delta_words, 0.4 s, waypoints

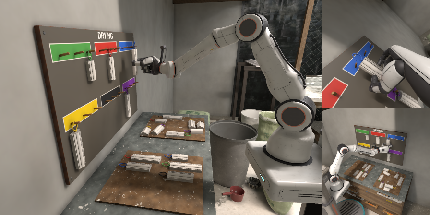R -170 123 1224, -99 0 17, 17 -5 98, 25, tips 23 35 155, 24 98 156, 9 64 89, -15 61 79, -31 59 72. Base. Camera 1382, 0 32 95, 100 1 0

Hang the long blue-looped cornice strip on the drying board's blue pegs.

R left 7 up 1 away 3 tipnear 1 cw 1 close 15t501509498i502491497m500499500r500500499l501500501 B500500500
